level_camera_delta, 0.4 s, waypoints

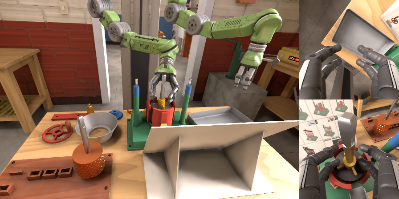R 65 300 534, -13 60 -79, -99 0 16, 43, tips 19 -30 147, 18 30 146, -18 29 146, -18 -30 146. L 443 270 642, 0 100 0, -67 0 -74, 34, tips 18 26 147, 18 -24 147, -18 -25 147, -18 25 147. Base. Camera 490, 3 50 86, 100 -5 0

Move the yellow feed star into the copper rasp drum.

R499500499500500500501t500500500i500500500m500496501r500503501 L500500500500500500501i500500500m500500500r500500500 B500500500
